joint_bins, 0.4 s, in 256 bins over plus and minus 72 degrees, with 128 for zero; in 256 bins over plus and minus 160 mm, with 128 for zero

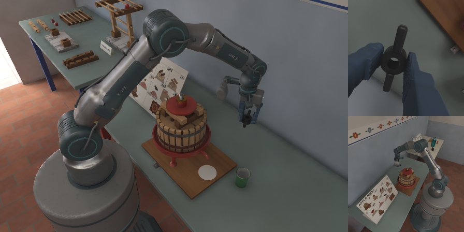R joints 10 42 84 0 53 -42, 656 -115 166, 2 0 -100, -53 85 -1, 35. Torso joints 102. Base. Camera -19 -646 904, 40 63 -66, 84 -55 -2

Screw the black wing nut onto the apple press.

125 103 149 128 131 90 72 128 128 128 128
